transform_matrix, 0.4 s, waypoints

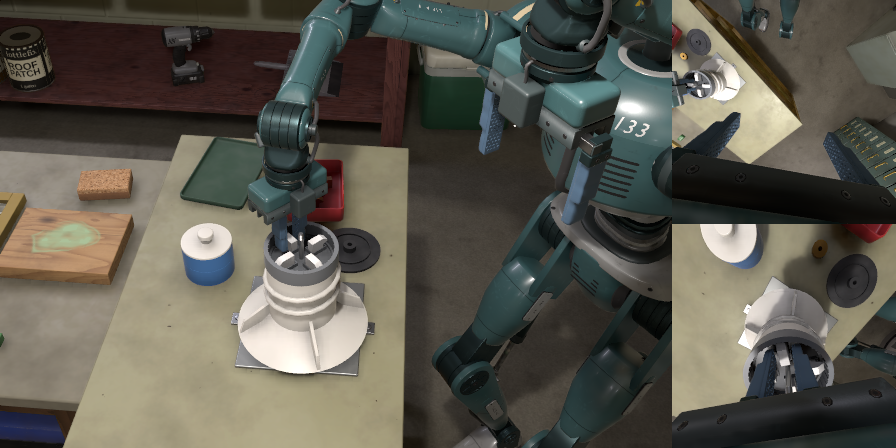R 539 -165 180, 0 1 -100, -99 -16 0, 22. L 463 198 532, 0 0 -100, 0 100 0, 110. Base. Camera 924 592 1002, -38 -62 -68, -86 51 1
right matrix: 0.163 -0.987 -0.001 0.539 -0.987 -0.163 0.005 -0.165 -0.005 0.000 -1.000 0.180; gripper: 0.022
left matrix: -1.000 -0.002 0.002 0.463 -0.002 1.000 -0.002 0.198 -0.002 -0.002 -1.000 0.532; gripper: 0.110
base: 0.000 0.000 0.000

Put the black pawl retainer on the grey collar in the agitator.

right matrix: 0.312 -0.950 -0.001 0.516 -0.950 -0.312 0.005 -0.176 -0.005 -0.001 -1.000 0.221; gripper: 0.039
left matrix: -1.000 -0.001 0.002 0.463 -0.001 1.000 -0.002 0.198 -0.002 -0.002 -1.000 0.532
